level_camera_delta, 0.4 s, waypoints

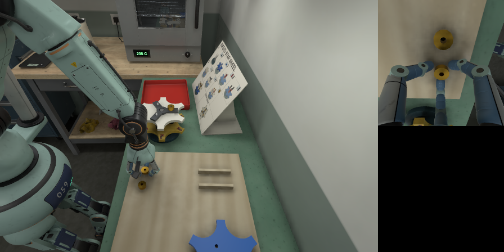R -142 608 389, 0 100 0, -88 0 47, 32, tips 0 -24 146, 22 11 146, -21 11 145. Base. Camera 631, 2 70 72, 100 -3 0

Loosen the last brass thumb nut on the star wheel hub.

R500489500500516500509t500495501i503504502m497503501 B500500500
